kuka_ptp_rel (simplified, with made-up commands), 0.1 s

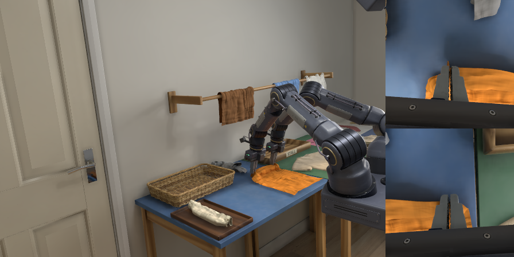R joints -34 75 -59 76 52 44 -26, 627 -151 49, 24 1 -97, 0 -100 -1, 2. L joints -25 68 -13 66 -17 40 30, 628 17 49, 24 0 -97, -1 -100 0, 2. Torso joints 523. Base. Camera -456 1273 631, 76 -62 -20, -64 -76 -9

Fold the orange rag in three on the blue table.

R: PTP_REL {A1 -1.44, A2 -2.56, A3 1.47, A4 4.59, A5 1.03, A6 -4.86, A7 -2.37}
R: GRIP(4.3)
L: PTP_REL {A1 -2.29, A2 -1.84, A3 -1.89, A4 4.59, A5 -0.91, A6 -4.17, A7 2.26}
L: GRIP(3.5)
